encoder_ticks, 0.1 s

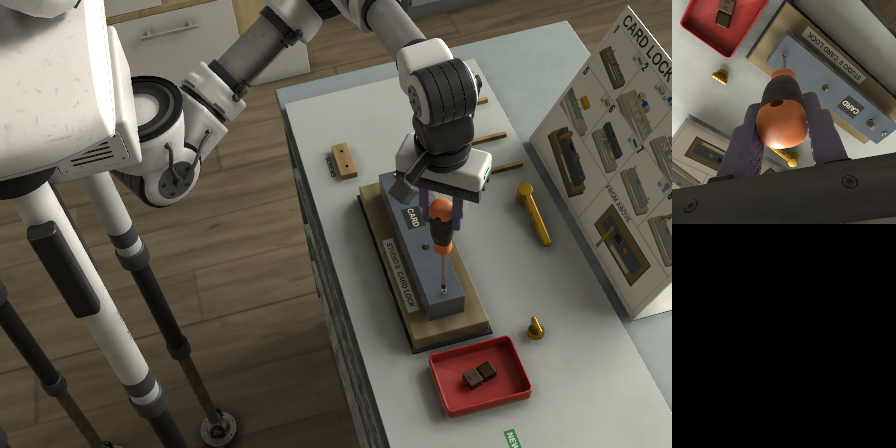R joints -30 112 73 110 64 98 -136, 606 -214 1131, 1 2 -100, -78 63 1, 31. Torso joints 668. Base. Camera 374 -912 2013, 8 64 -77, 97 -24 -10
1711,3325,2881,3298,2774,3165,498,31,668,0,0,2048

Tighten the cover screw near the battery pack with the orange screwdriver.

1710,3321,2886,3303,2778,3160,497,23,668,0,0,2048
